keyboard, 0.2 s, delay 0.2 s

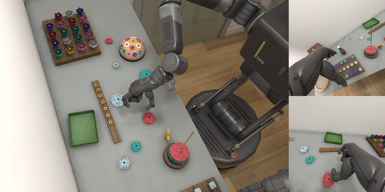R 59 894 430, -4 91 -42, -100 -1 6, 37, tips 15 11 113, 15 83 114, 6 43 74, -10 40 66, -22 40 59. L 364 685 118, -3 100 8, 92 0 39, 96, tips 15 12 123, 21 -106 124, 4 -106 125, -13 -107 122, -28 -104 102. Camera 978, 8 88 47, 100 -9 0

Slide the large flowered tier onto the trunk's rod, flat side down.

R> a25 f15 w24 e4
